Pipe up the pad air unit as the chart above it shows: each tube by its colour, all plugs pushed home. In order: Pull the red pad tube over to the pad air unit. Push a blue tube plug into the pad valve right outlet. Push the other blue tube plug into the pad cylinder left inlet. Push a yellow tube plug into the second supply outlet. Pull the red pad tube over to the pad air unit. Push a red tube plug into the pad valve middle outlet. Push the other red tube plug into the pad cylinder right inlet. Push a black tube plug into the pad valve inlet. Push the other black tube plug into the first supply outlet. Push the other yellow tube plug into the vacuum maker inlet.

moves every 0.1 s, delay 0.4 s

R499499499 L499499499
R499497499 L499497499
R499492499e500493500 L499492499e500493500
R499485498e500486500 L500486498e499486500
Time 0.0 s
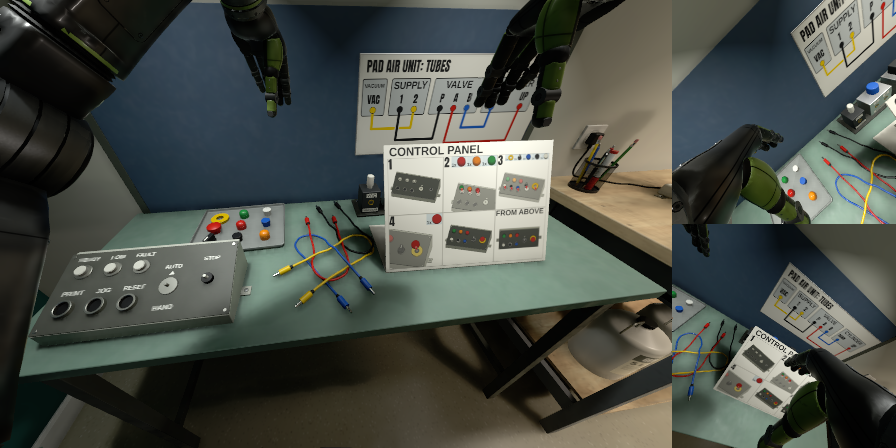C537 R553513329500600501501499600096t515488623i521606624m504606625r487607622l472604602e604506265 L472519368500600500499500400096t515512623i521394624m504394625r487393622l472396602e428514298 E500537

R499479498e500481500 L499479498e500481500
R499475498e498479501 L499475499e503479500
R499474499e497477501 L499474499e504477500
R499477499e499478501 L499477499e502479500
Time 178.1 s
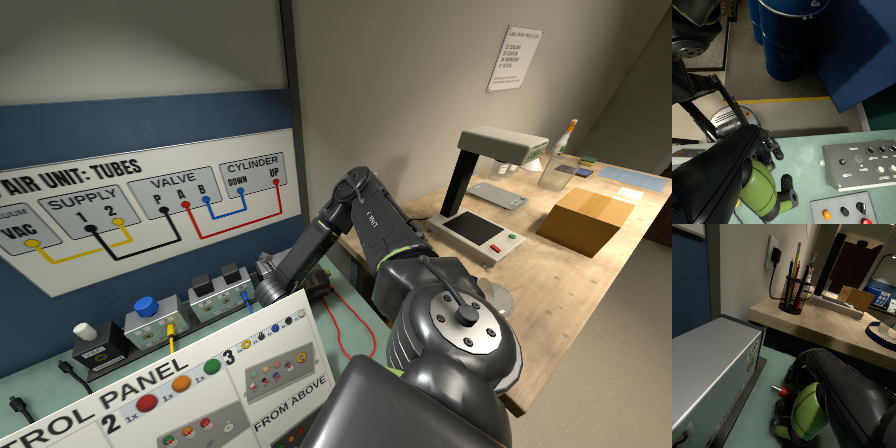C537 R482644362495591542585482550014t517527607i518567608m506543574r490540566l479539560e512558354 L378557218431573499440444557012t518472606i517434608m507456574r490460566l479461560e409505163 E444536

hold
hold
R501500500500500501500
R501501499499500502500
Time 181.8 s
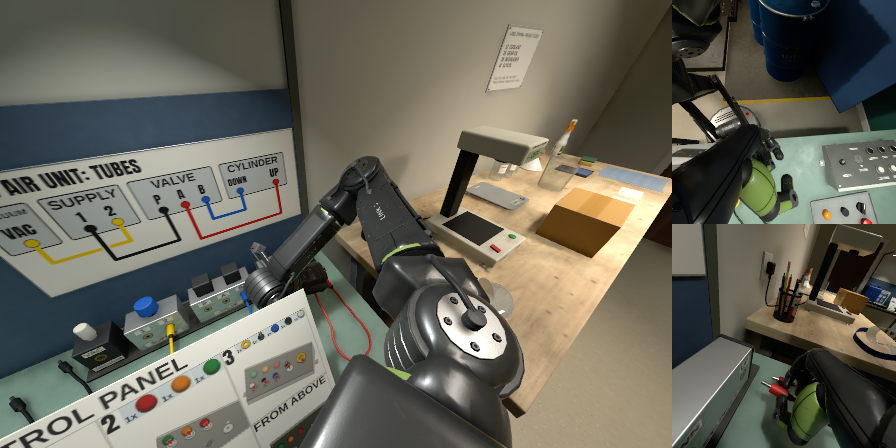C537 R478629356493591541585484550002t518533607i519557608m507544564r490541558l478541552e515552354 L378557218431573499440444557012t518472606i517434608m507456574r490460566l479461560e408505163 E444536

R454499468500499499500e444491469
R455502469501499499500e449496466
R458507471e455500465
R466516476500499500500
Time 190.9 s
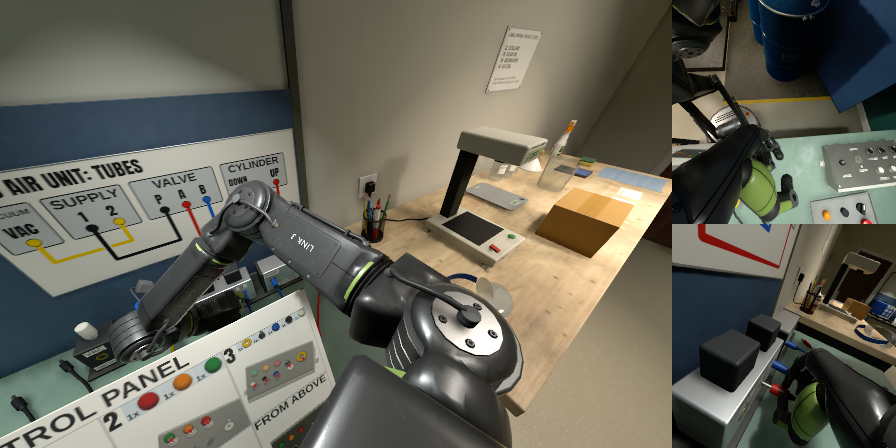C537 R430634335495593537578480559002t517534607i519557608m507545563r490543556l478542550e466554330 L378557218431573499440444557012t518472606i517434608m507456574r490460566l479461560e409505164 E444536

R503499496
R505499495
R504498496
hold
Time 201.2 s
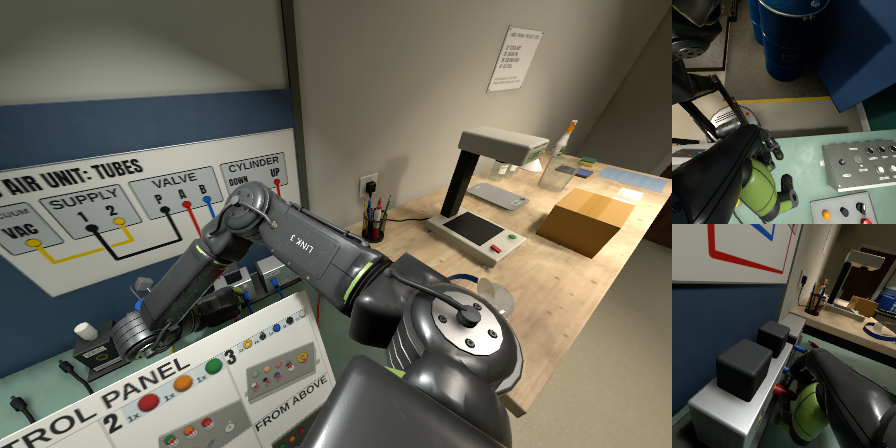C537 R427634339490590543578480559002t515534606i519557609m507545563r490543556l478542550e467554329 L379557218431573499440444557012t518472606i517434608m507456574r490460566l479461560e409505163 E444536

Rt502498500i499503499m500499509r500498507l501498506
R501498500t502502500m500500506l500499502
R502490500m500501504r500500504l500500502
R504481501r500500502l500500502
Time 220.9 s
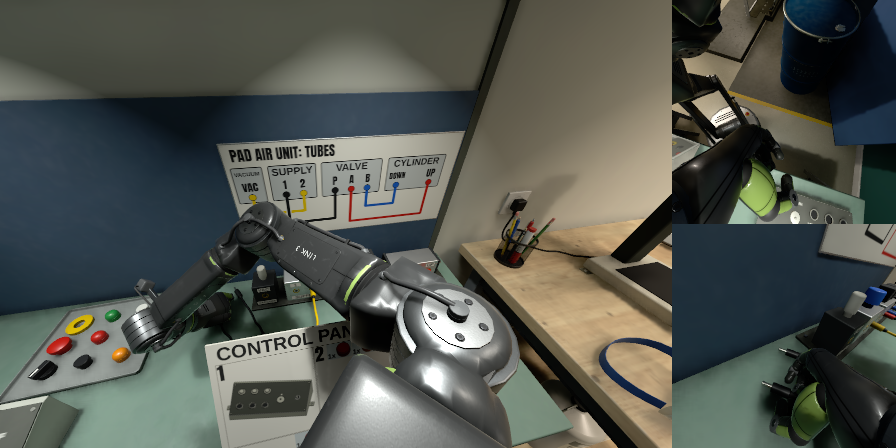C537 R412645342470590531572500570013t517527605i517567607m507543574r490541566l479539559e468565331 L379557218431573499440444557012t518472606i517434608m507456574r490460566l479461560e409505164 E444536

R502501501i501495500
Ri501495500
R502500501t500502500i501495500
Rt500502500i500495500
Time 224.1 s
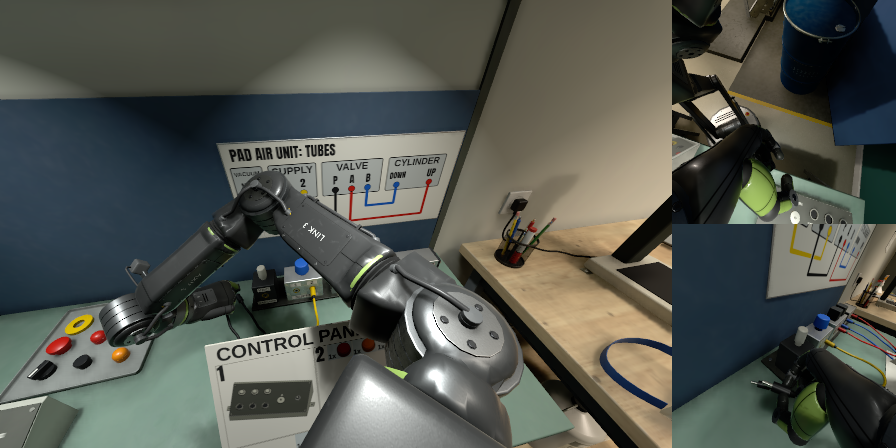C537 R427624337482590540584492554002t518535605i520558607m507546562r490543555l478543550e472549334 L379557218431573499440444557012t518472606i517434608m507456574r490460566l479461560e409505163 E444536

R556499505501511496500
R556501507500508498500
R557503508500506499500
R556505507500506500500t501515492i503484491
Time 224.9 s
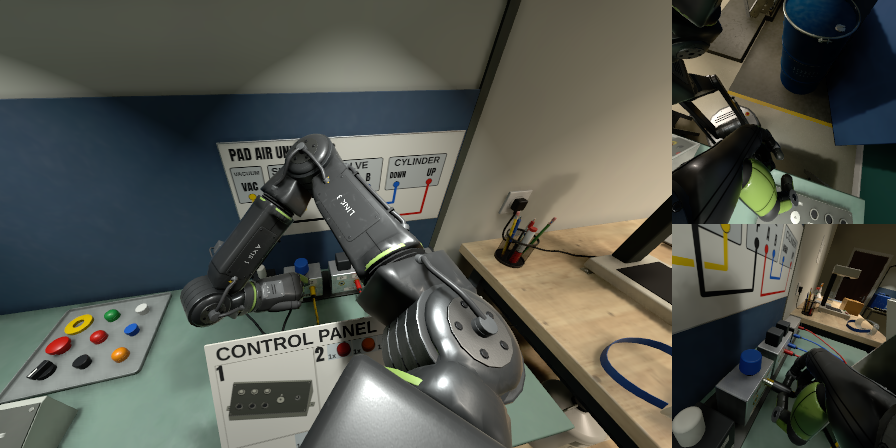C537 R474619339507588547595480522001t519535605i519557607m507545563r489543555l478542551e493540346 L379557218431573499440444557012t518472606i517434608m507456574r490460566l479461560e409505163 E444536

R531526497t501515491i504483489
R519521497t501516491
R509513497t501517490
Rt501515491
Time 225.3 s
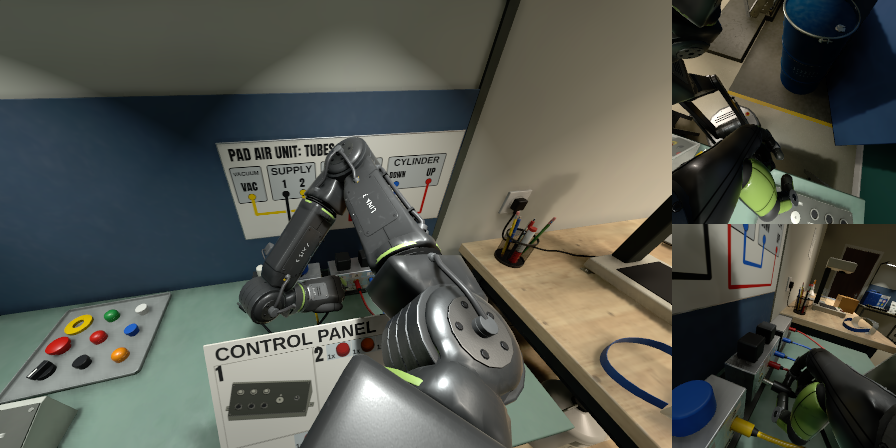C537 R497625341510588546596480517001t519535605i518557607m507545563r489543555l478542551e508544352 L378557218431573499440444557012t518472606i517434608m507456574r490460566l479461560e408505163 E444536

Rt501511494i503487492m500501499
R500499499t500506497i502491496r500501499l500501499
Rt500505497i502492496
Rr500501500l501500500
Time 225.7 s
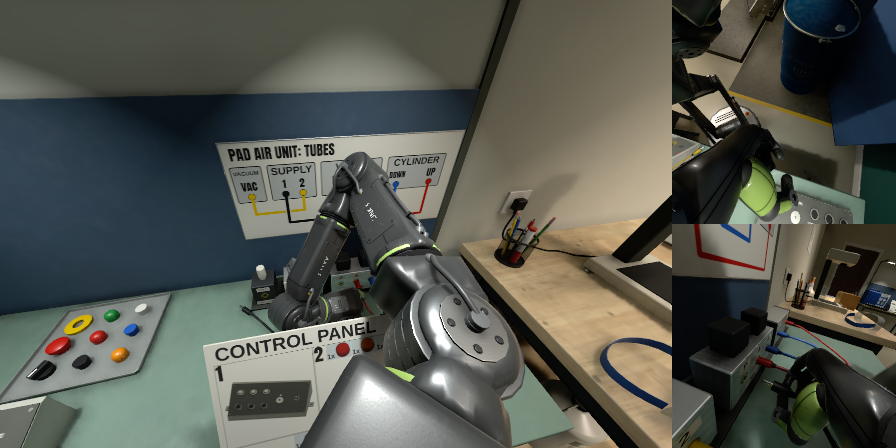C537 R506634340510588546596480517001t519535605i518557607m507545563r489543555l478542551e511551354 L378557218431573499440444557012t518472606i517434608m507456574r490460566l479461560e408505163 E444536

Rt499506497r500500501l501499501
R500499499
hold
hold
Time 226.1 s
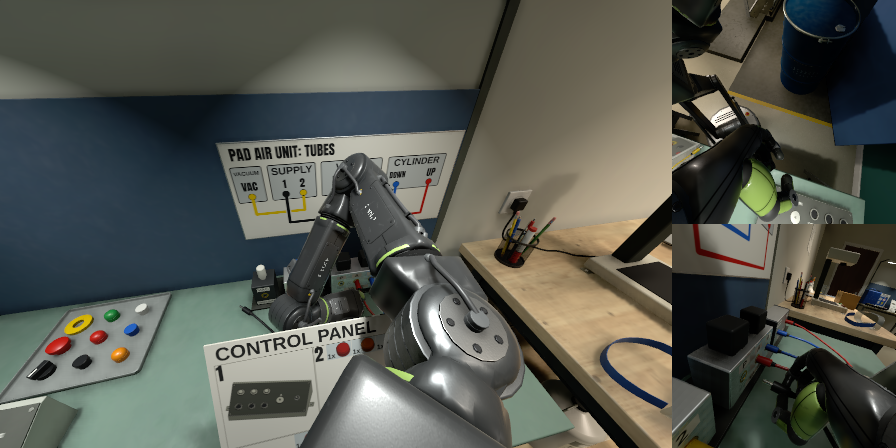C537 R506635340510588546596480517002t519534605i519558608m507546562r490544555l478543550e511551354 L378557218431573499440444557012t518472606i517434608m507456574r490460566l479461560e408505164 E444536

hold
hold
hold
hold
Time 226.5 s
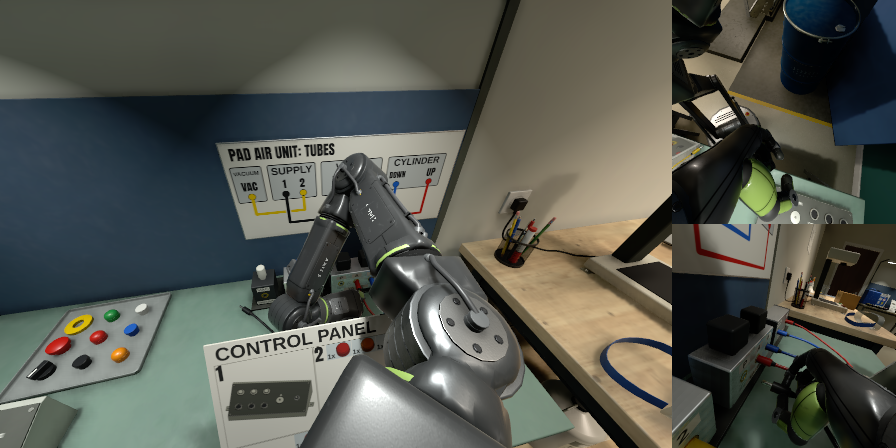C537 R506635340510588546596480517003t518534606i520558608m507546562r490544556l478542551e511551354 L378557218431573499440444557012t518472606i517434608m507456574r490460566l479461560e408505164 E444536

hold
hold
hold
hold
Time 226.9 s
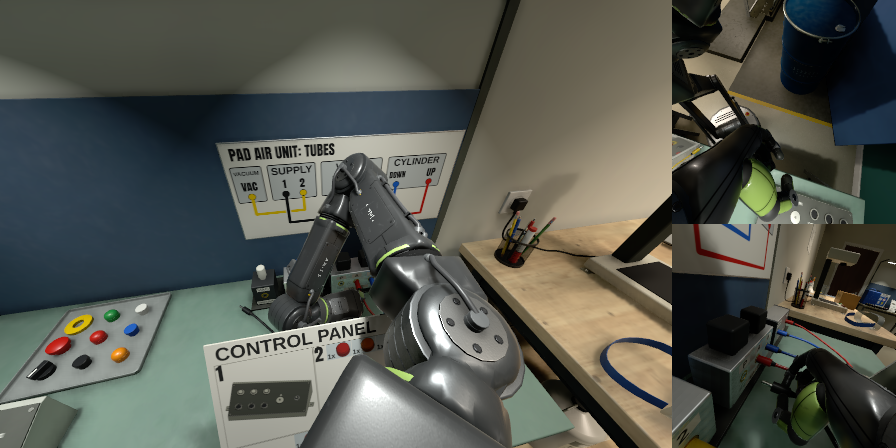C537 R506635340510588546596480517003t518534606i520558608m507546562r490544556l478542551e511551354 L378557218431573499440444557012t518472606i517434608m507456574r490460566l479461560e408505164 E444536

hold
hold
hold
hold
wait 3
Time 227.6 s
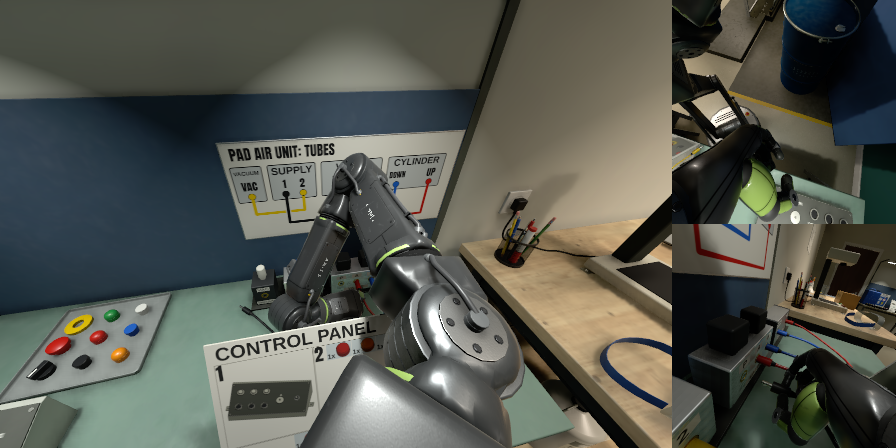C537 R506635340510588546596480517003t518534606i520558608m507546562r490544556l478542551e511551354 L378557218431573499440444557012t518472606i517434608m507456574r490460566l479461560e408505164 E444536

hold
hold
hold
hold
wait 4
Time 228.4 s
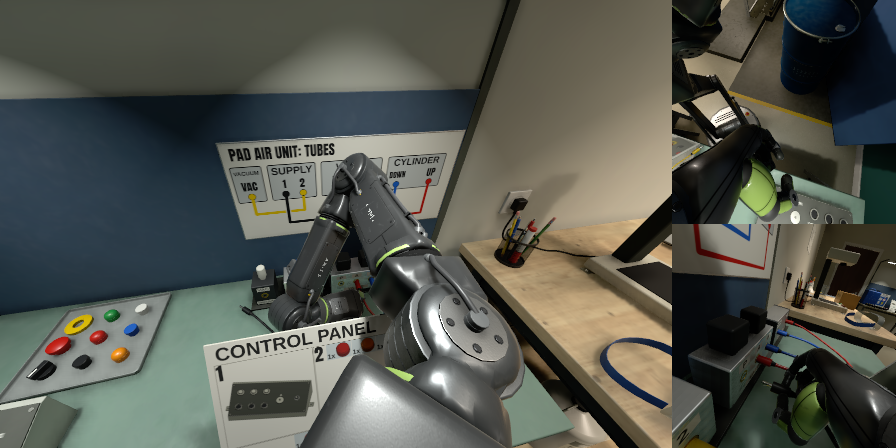C537 R506635340510588546596480517003t518534606i520558608m507546562r490544556l478542551e511551354 L378557218431573499440444557012t518472606i517434608m507456574r490460566l479461560e408505164 E444536

hold
hold
hold
hold
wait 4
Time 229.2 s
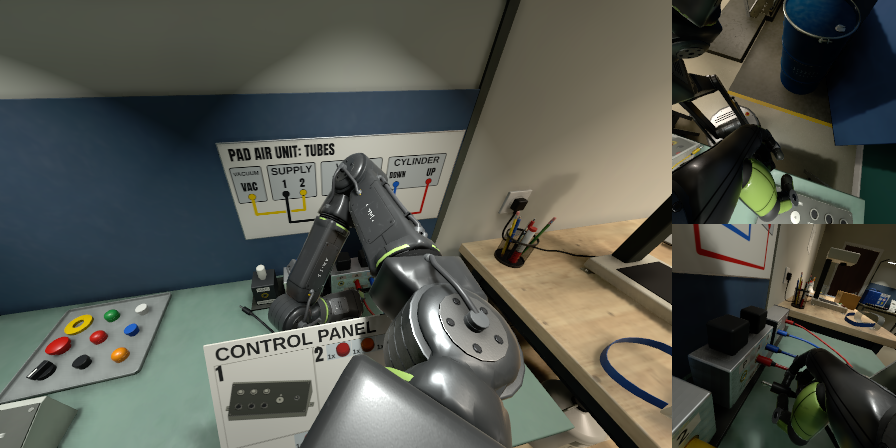C537 R506635340510588546596480517003t518534606i520558608m507546562r490544556l478542551e511551354 L378557218431573499440444557012t518472606i517434608m507456574r490460566l479461560e408505164 E444536

hold
hold
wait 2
Rt501506497m500499501
hold
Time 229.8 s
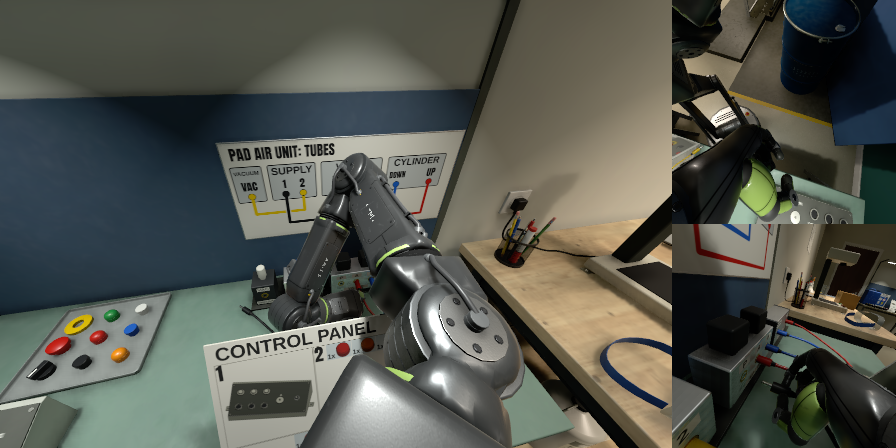C537 R506635340510588546596480517003t518534606i520558608m507546562r490544556l478542551e511551354 L378557218431573499440444557012t518472606i517434608m507456574r490460566l479461560e408505164 E444536

hold
hold
hold
hold
hold
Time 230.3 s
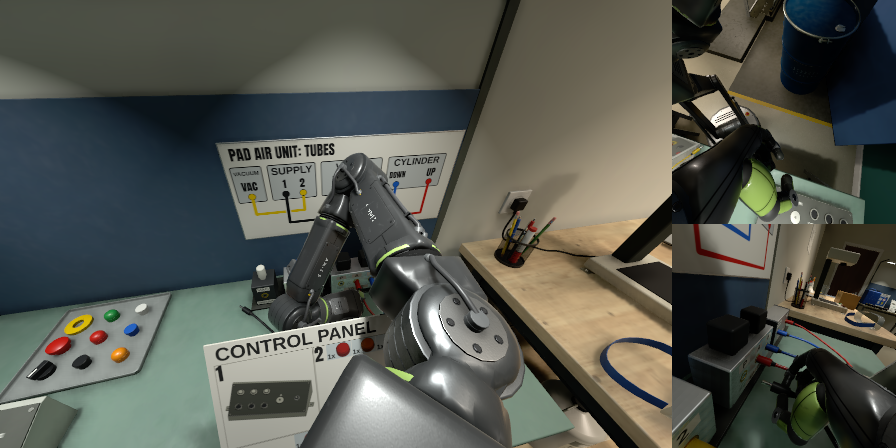C537 R506635340510588546596480517002t519534606i520558608m507545563r490544556l478542551e511551354 L378557218431573499440444557012t518472606i517434608m507456574r490460566l479461560e408505164 E444536

hold
hold
hold
hold
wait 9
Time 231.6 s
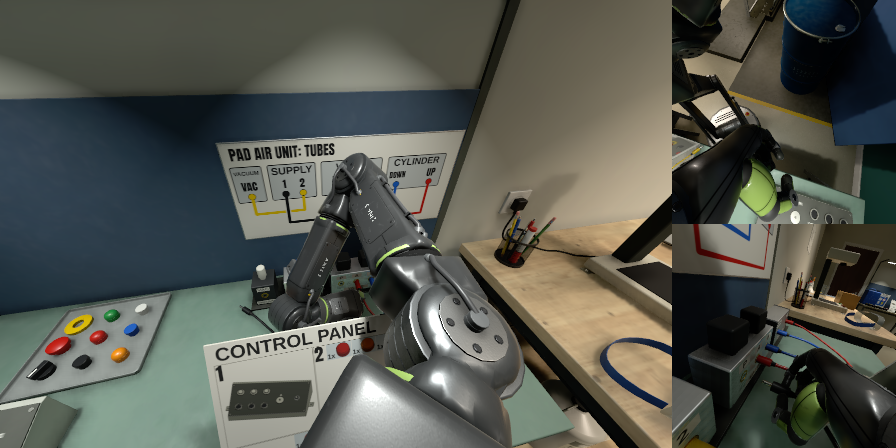C537 R506635340510588546596480517002t519534606i520558608m507545563r490544556l478542551e511551354 L378557218431573499440444557012t518472606i517434608m507456574r490460566l479461560e408505164 E444536

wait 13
Ri501491494
hold
hold
hold
hold
hold
hold
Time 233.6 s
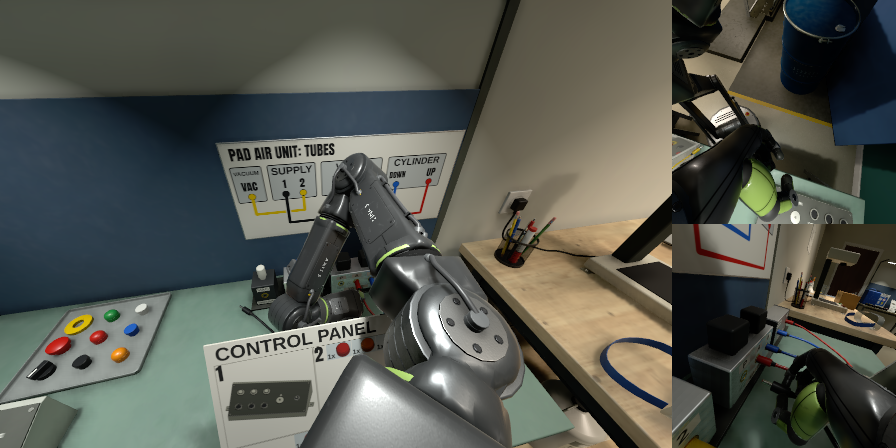C537 R506635340510588546596480517002t519534606i519558607m507545563r490544556l478542551e511551354 L378557218431573499440444557012t518472606i517434608m507456574r490460566l479461560e408505164 E444536

hold
hold
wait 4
R499499504
R497500509
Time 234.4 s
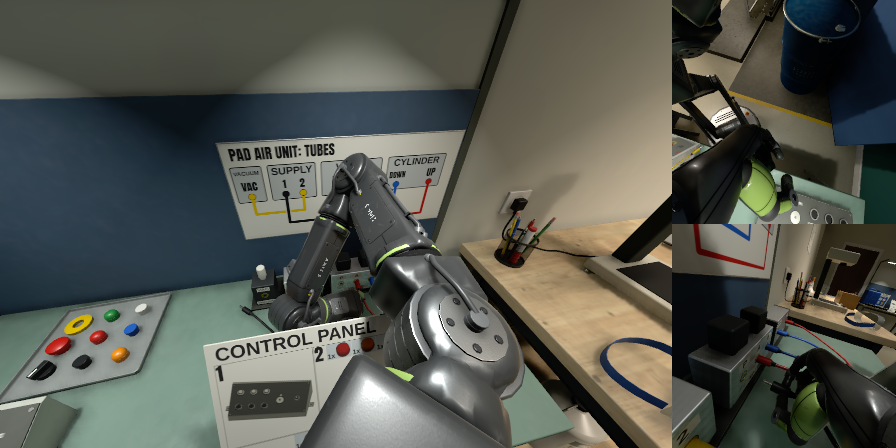C537 R506635340510588546596480517002t519534606i519558607m507545563r490544556l478542551e511551354 L378557218431573499440444557012t518472606i517434608m507456574r490460566l479461560e408505164 E444536

R497500511
R497500511
R498500508e507500502
R499499506e509504502
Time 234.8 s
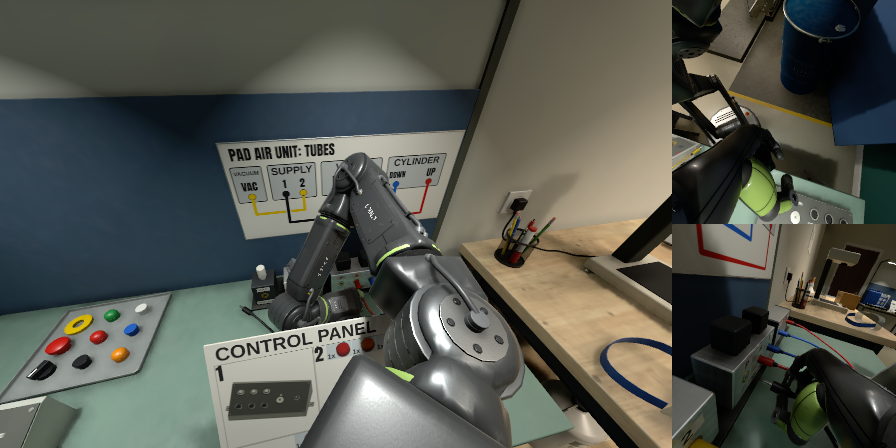C537 R505635341510588546596480517002t519534606i519558607m507545563r490544556l478542551e511551354 L378557218431573499440444557012t518472606i517434608m507456574r490460566l479461560e408505164 E444536

R500499505e509504502
R500499505e506503501
R500499503e503503500
hold
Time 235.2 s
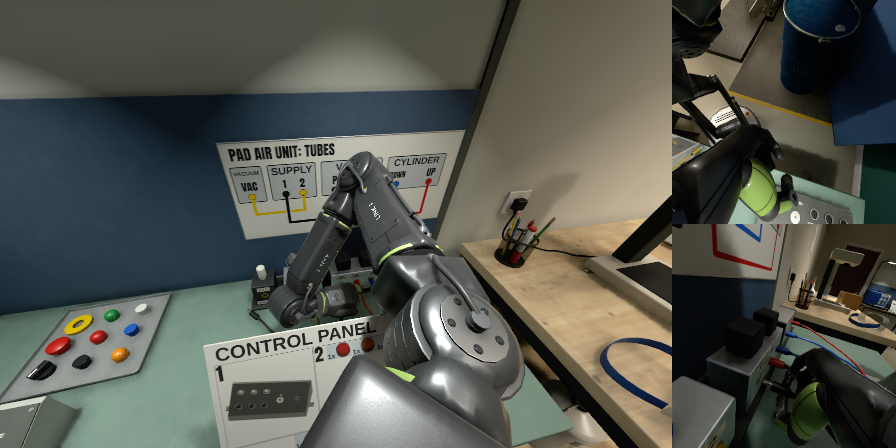C537 R504635346510588546596480517002t519534606i519558607m507545563r490544556l478542551e514550354 L378557218431573499440444557012t518472606i517434608m507456574r490460566l479461560e408505163 E444536

hold
hold
hold
R501497500500497500500
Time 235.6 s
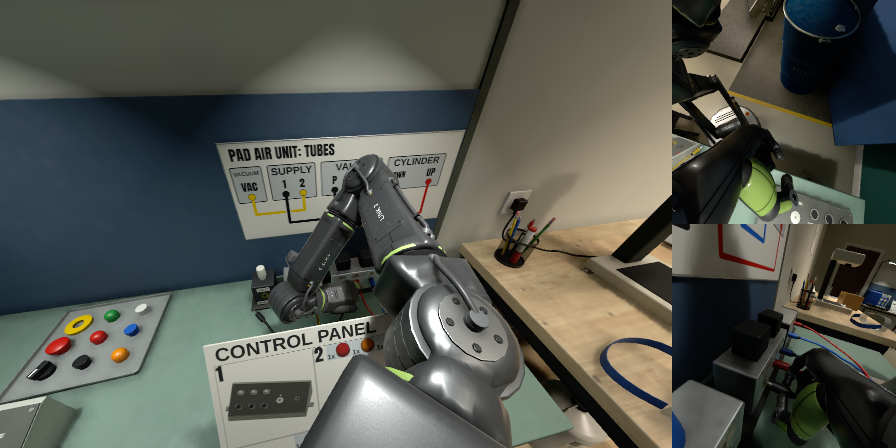C537 R504635348510588546596480517002t519534606i519558607m507545563r490544556l478542551e517552355 L378557218431573499440444557012t518472606i517434608m507456574r490460566l479461560e408505163 E444536

R501496502499495500500
R500497504
R499498505t500507496
R498498505498501500500t501510495i502489493
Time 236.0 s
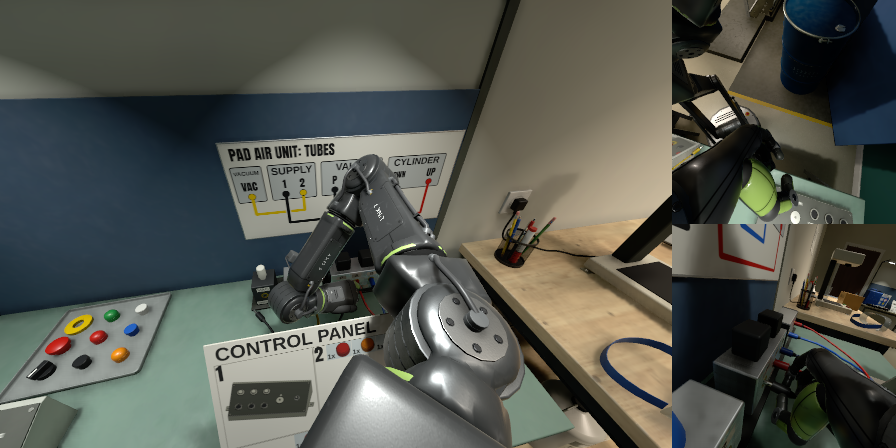C537 R504635348510588546596480518002t519534606i519558607m507545563r490544556l478542551e517552355 L378557218431573499440444557012t518472606i517434608m507456574r490460566l479461560e408505163 E444536

R498498505497502500500t501512494i502487492
R498499507498498500500t502513493i502485490
R499499508500494500500t502515492i500482488e509502501
R500500507504495501500t504516491i504481487e507507501
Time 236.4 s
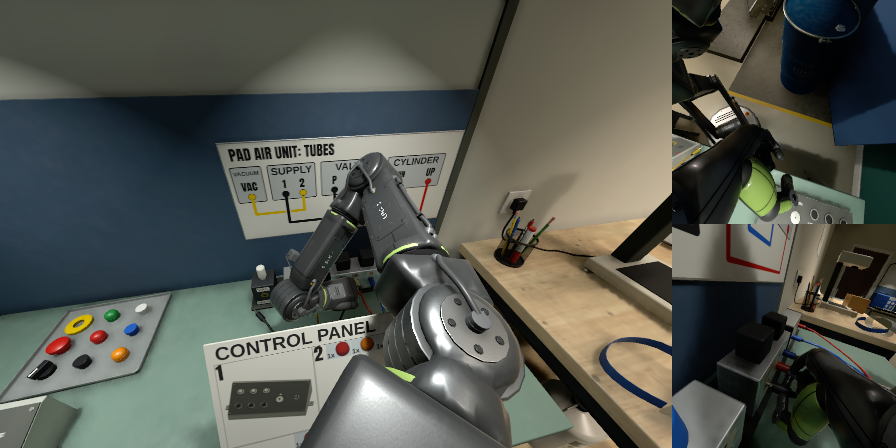C537 R504634349509589545596480521002t518534605i519558607m507545563r490544556l478542551e518551355 L378557219431573499440444557012t518472606i517434608m507456574r490460566l479461560e408505164 E444536

R498501507507499502500i504482488e502510501
R496501508505503501500e497507500
R496500508502506501500t504516492e498501500
R497499507499503500500e501497500
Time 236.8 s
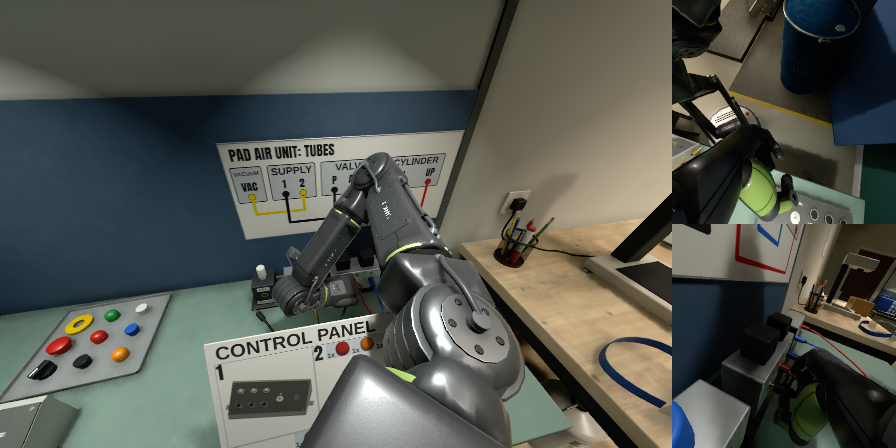C537 R504634351507590543595480525001t516535605i519558607m507545563r490544556l478542551e521551356 L378557219431573499440444557012t518472606i517434608m507456574r490460566l479461560e408505164 E444536

R498498506497499500500
R498498506498498500500
hold
R498499506
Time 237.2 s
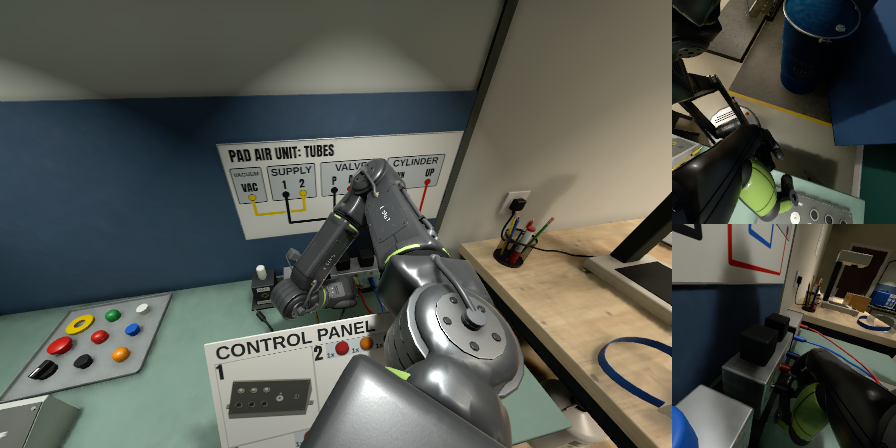C537 R503635352509587548596480520001t516535604i518558607m507545563r490544556l478542551e520554356 L378557219431573499440444557012t518472606i517434608m507456574r490460566l479461560e408505164 E444536

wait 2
R497498506498502500500
R496497507497504500500
R497497507497500500500
R499498507498495500500t504517490
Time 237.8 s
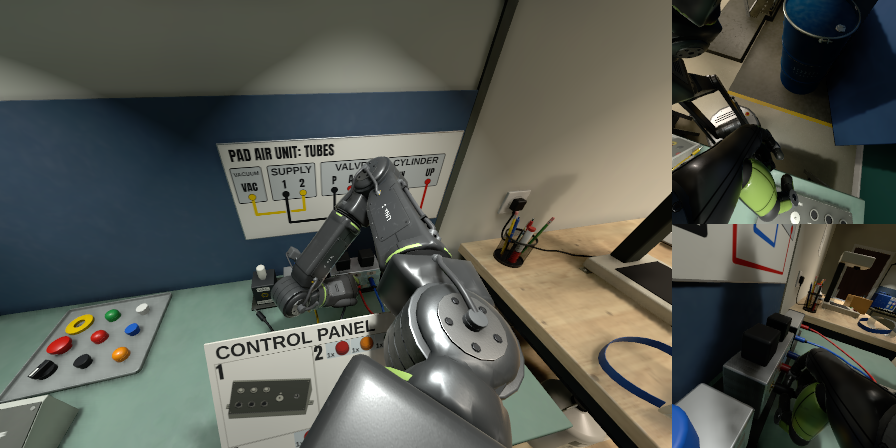C537 R503635352508589545595480522001t516535605i518558607m507545563r490544556l478542551e521553356 L378557219431573499440444557012t518472606i517434608m507456574r490460566l479461560e408505164 E444536

R500499508502493501500
R499500508505495501500
R499501508507499501500
R498501508507503502500
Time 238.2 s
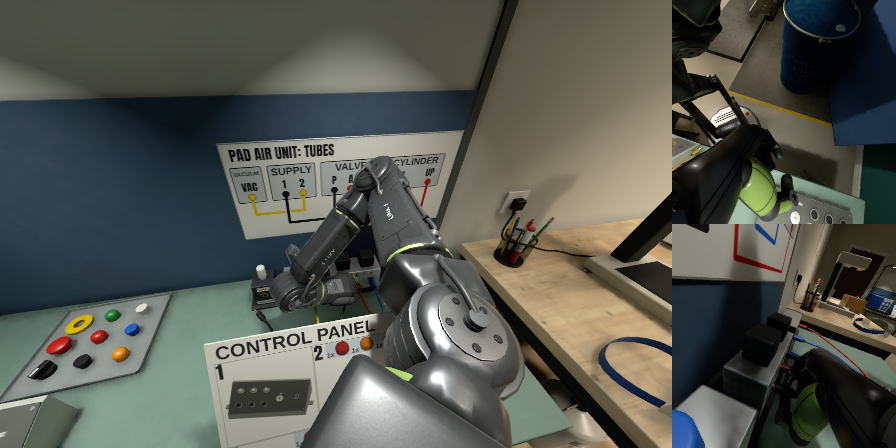C537 R503634352510590542596480521001t515535605i518558607m507545563r490544556l478542551e522553356 L378557219431573499440444557012t518472606i517434608m507456574r490460566l479461560e408505164 E444536

R496500508503506501500
R496500508499506501500
R497499508497502500500
R498498508496497500500
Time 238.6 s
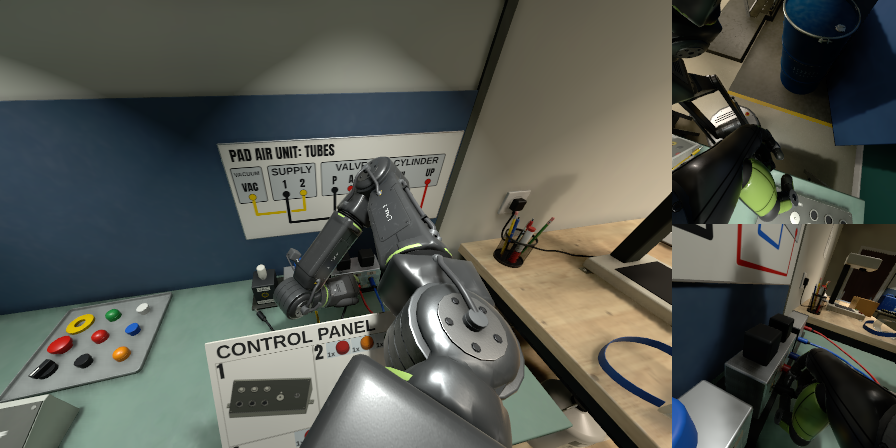C537 R503635353507588547594479525001t515535604i518558607m507545563r490544556l478542551e522554356 L378557219431573499440444557012t518472606i517434608m507456574r490460566l479461560e408505165 E444536

hold
hold
R499499500
R500499496
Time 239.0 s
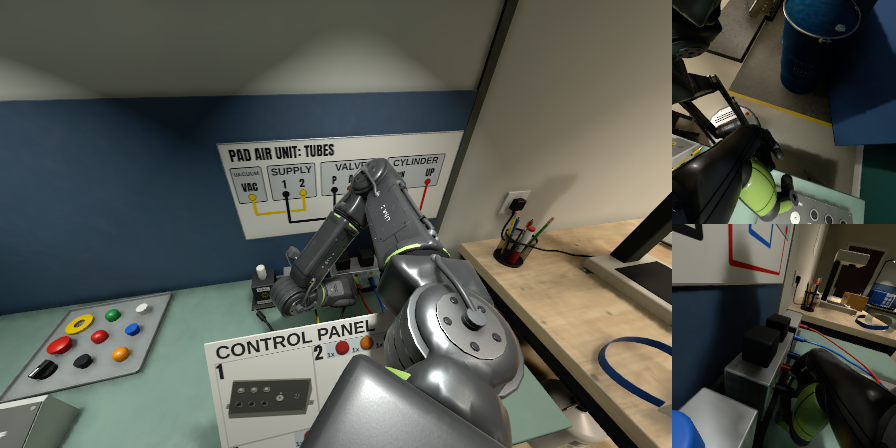C537 R503635353509587548596480518001t515536604i518558607m507545563r490544556l478542551e521554356 L378557219431573499440444557012t518472606i517434608m507456574r490460566l479461560e408505165 E444536

hold
R500498497
hold
hold
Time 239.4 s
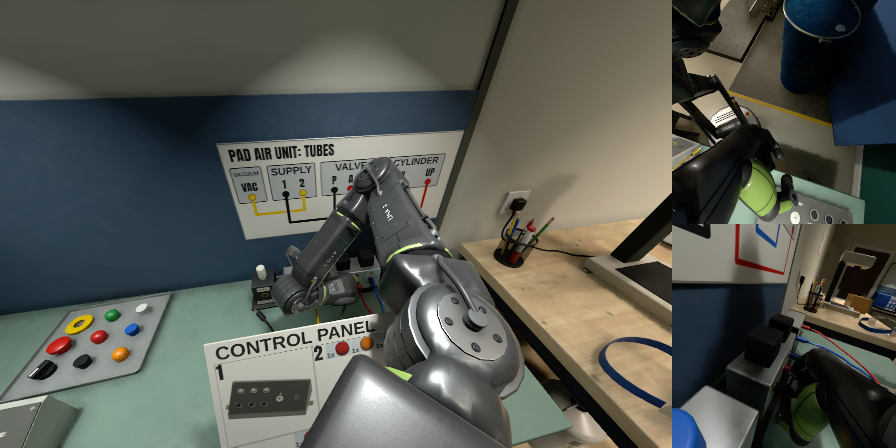C537 R503635353508589546596480522001t516536605i518558607m507545563r490544556l478542551e522553356 L378557219431573499440444557012t518472606i517434608m507456574r490460566l479461560e408505164 E444536

hold
Rt501509496i502490495
Rt499500500i500499500
Rt500498500i500502500
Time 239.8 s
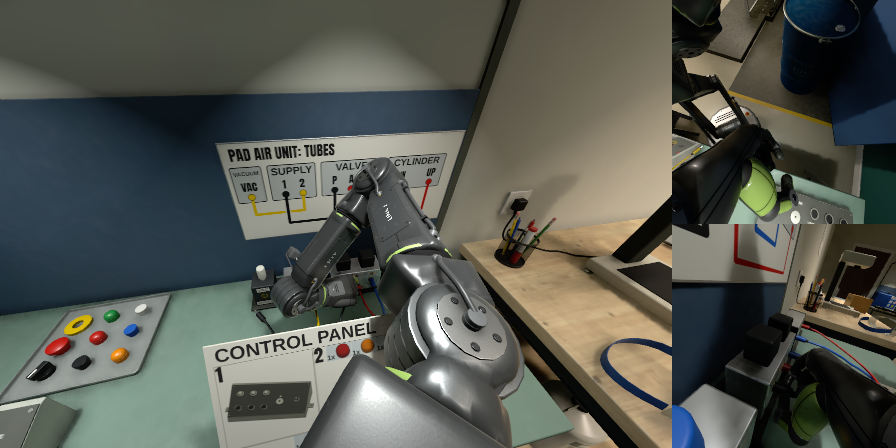C537 R503635351508589546596480522001t517536605i518558607m507545563r490544556l478542551e522553355 L378557218431573499440444557012t518472606i517434608m507456574r490460566l479461560e408505163 E444536

Rt500496501i499503499
Rt500492500i499508499m500499503r500499502l500499501
R501499499t500491501i499508499m500499507r500498505l501497503
Rt500495500i499505500m500498507r500499503l501498505
Rm499500506r500498506
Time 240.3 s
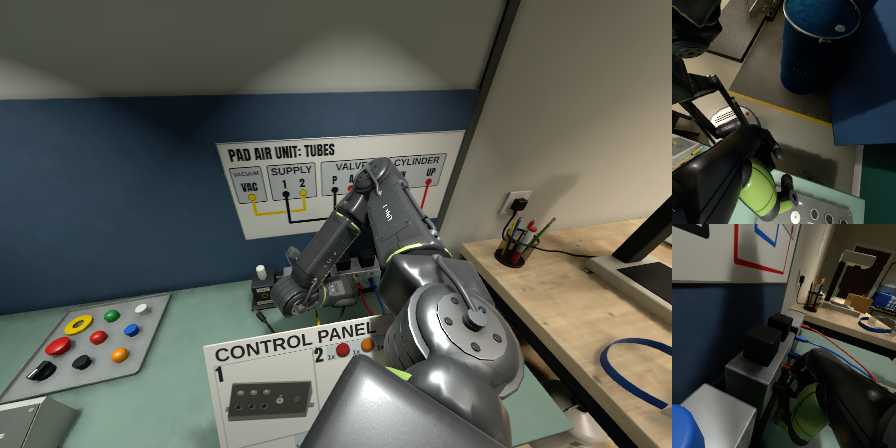C537 R503635351508589546596480522003t517534606i518560609m507545563r490544556l478542551e522553355 L378557218431573499440444557012t518472606i517434608m507456574r490460566l479461560e408505163 E444536

R500495497500501500500m499500505r500500504l500500502
R499487494499502500500l500500502
R492479490499503500500r500500502
R482474486499503499500m500500501l500500502
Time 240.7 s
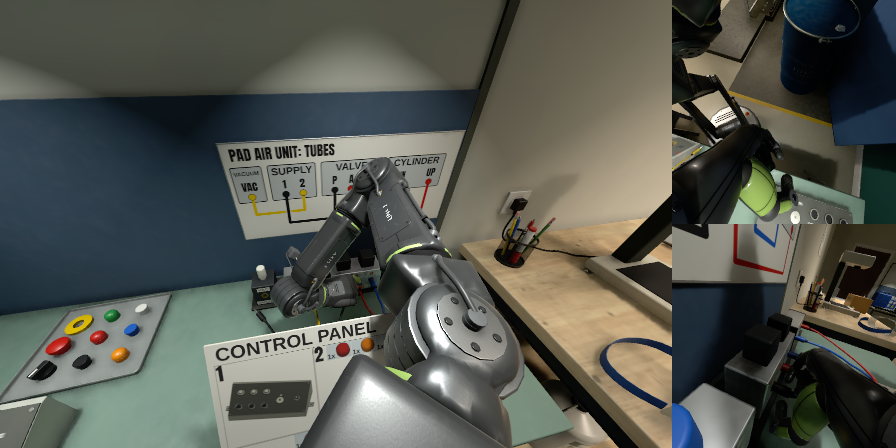C537 R503635351508589546596480522015t517525606i517568607m507543569r490542560l479539554e522553355 L378557218431573499440444557012t518472606i517434608m507456574r490460566l479461560e408505164 E444536

R468475484
R455481483500499500500r500499501l501500502
R447490484500496501500e446489487
R445497486499492503500r500499501e446485482
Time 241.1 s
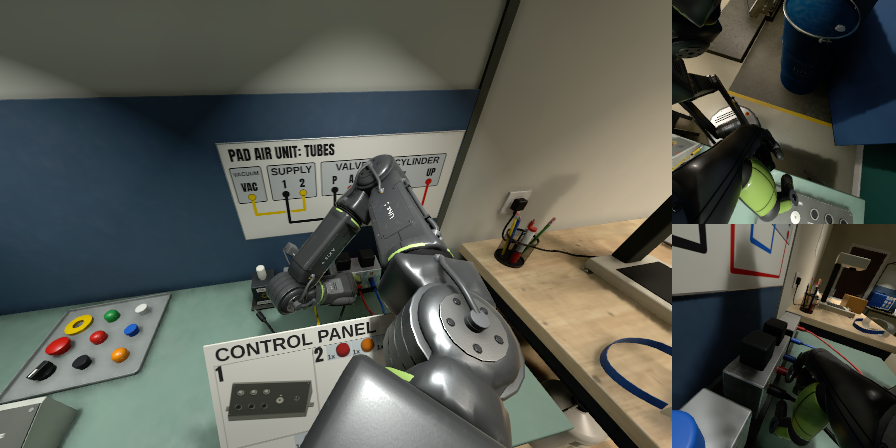C537 R501630349509589544596480519015t517526606i517568607m506543573r490542564l478539557e522551355 L378557218431573499440444557012t518472606i517434608m507456574r490460566l479461560e408505163 E444536

R446504487498489505500r500500501e455491482
R448511488498487506500
R453519490497484507500
R461527492495481508500
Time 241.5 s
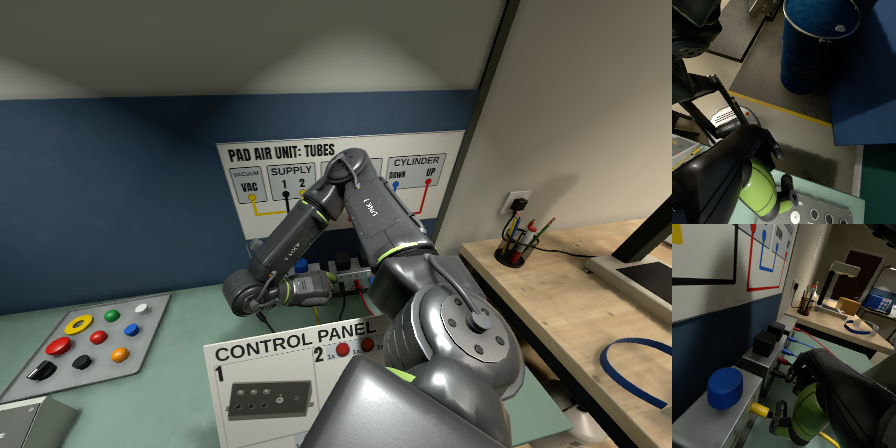C537 R483622342509589544596480521015t517526606i517568608m506543574r490540565l479539559e504547352 L378557219431573499440444557012t518472606i517434608m507456574r490460566l479461560e408505164 E444536

R472528495494482508500
R483523497495486506500e499515501
R493515498497492504500
R499506500
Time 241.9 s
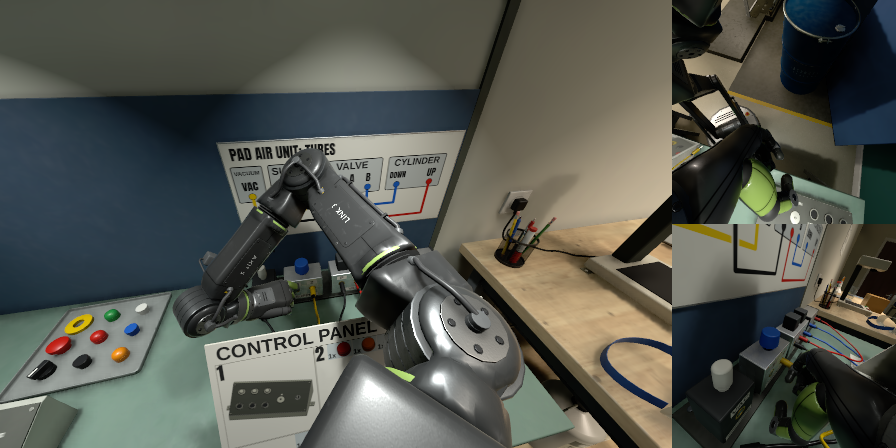C537 R459627337493591541591489540015t517526606i517568608m506543574r490540566l479539559e487547345 L379557218431573499440444557012t518472606i517434608m507456574r490460566l479461560e409505164 E444536

R501500500500499501500
R501499500
hold
R501501500500498500500
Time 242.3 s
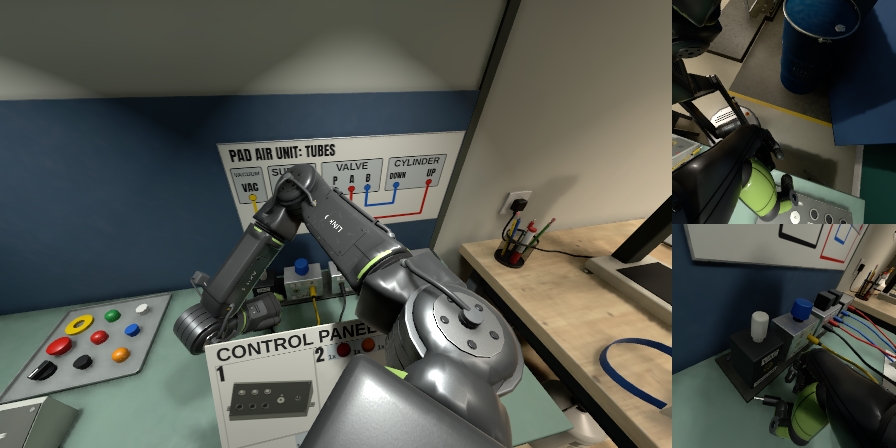C537 R450637335478592532582499558015t517526606i517568608m506543574r490540566l479539559e484553344 L379557218431573499440444557012t518472606i517434608m507456574r490460566l479461560e409505163 E444536

R500504500500495501500
R499508500500493501500
R499512500501491501500
R499513500501492501500
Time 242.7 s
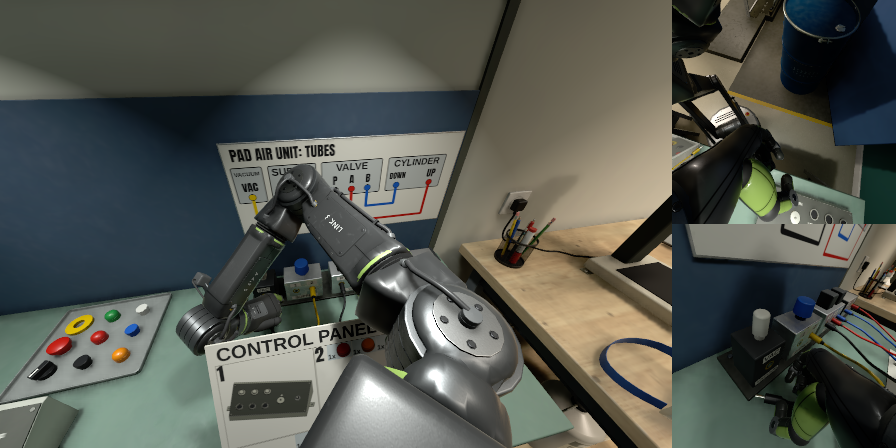C537 R449638335477592532581500559015t517526606i517568608m506543574r490540566l479539559e485553344 L379557218431573499440444557012t518472606i517434608m507456574r490460566l479461560e409505164 E444536

R499512500
R500509500
R501506500
R501502500
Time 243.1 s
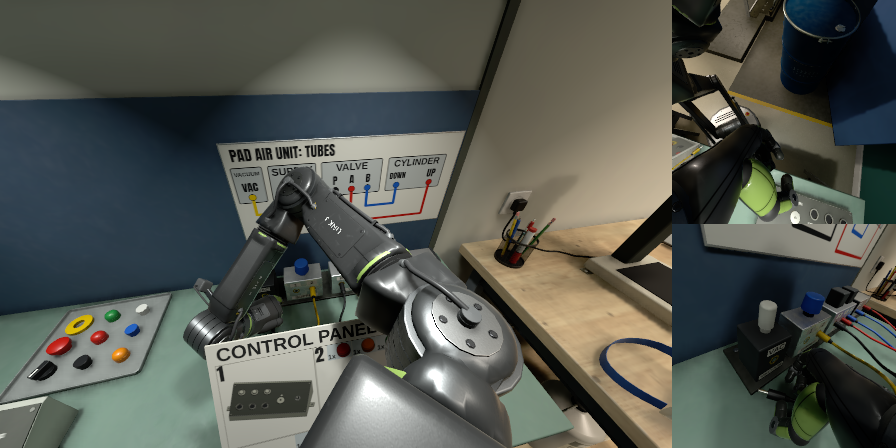C537 R449641335473592530575500566015t517526606i517568608m506543574r490540566l479539559e484554344 L379557218431573499440444557012t518472606i517434608m507456574r490460566l479461560e409505163 E444536

R501501500t500500501
Rt500501501i500499500
Rt500504500i500496499m500500498r500500498l500500499
Rt500506499i501494498m500500497r500500497l500500497
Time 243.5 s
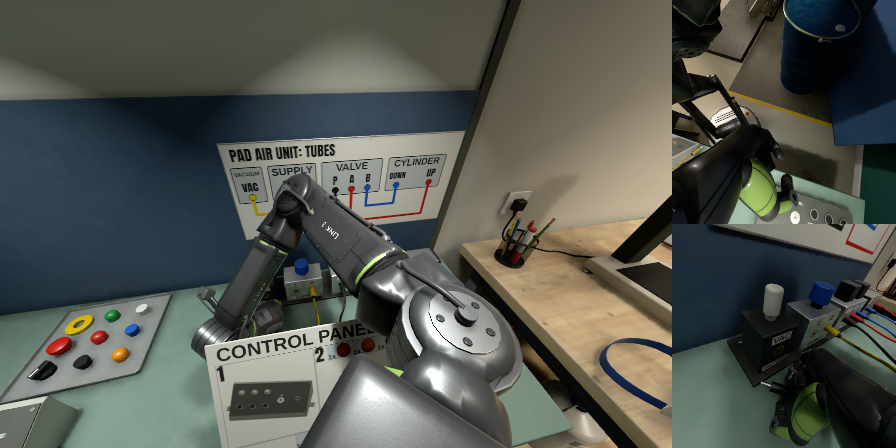C537 R448646335472591529572500569015t517526605i517568607m506543574r490540566l479539559e484557344 L379557218431573499440444557012t518472606i517434608m507456574r490460566l479461560e409505164 E444536

Rt501511497i502490496m500500497
R502500502t502516494i503485493m500500497r500500497l501500497
Rt502517492i503485492m500500497r500500497l501501498
R502499501t501514494i502488495m500500497l501501498
Rt500509496i501490497m500500497r500500497l500501498
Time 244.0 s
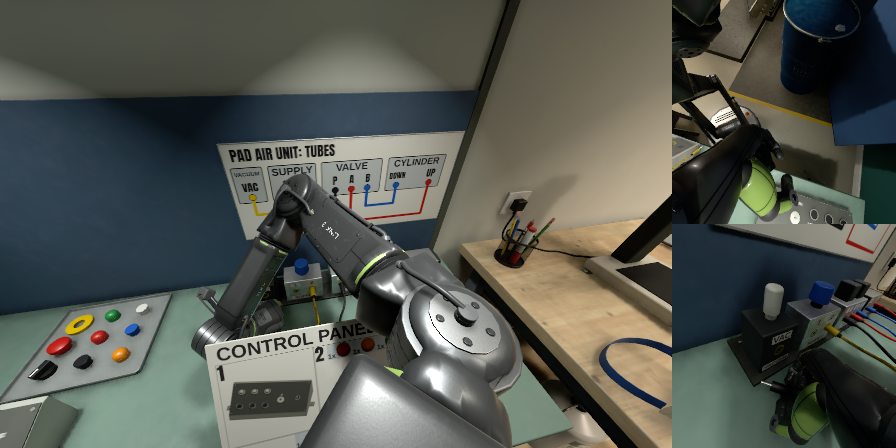C537 R448646335472591529572500569010t518529605i518565606m506543572r490540564l479539558e484557344 L378557218431573499440444557012t518472606i517434608m507456574r490460566l479461560e409505164 E444536

R501500500t500504498i501494498m500500497l500500498
Rt500506497i501493497m501500497r500501497l500500498
Rt501508496i502491496m501500497r500501497l500501498
Rt501511495i502489495m500501498
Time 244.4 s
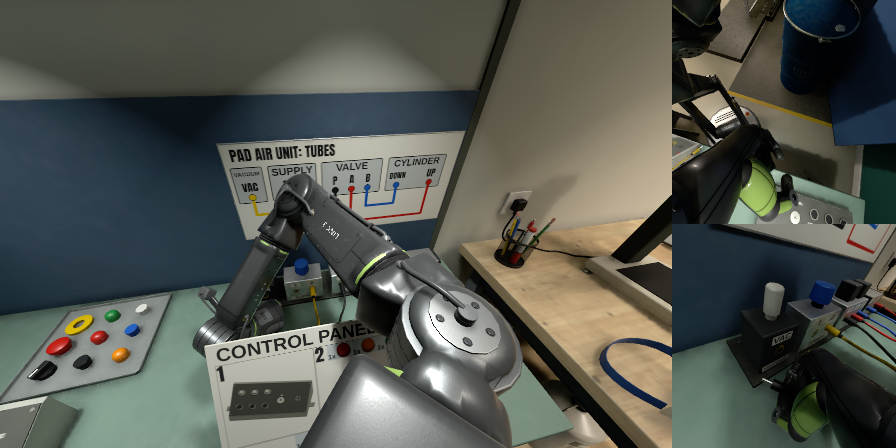C537 R448646335472591529572500569000t519536604i519560605m506543568r490540561l479540555e484557344 L379557218431573499440444557012t518472606i517434608m507456574r490460566l479461560e409505163 E444536

Rt501512494i502488494r500501498l500501499
Rt501514492i502486492m500502499l500501499
R501496500t501515491i503485491r499502499
R502487500t501518490i503482490
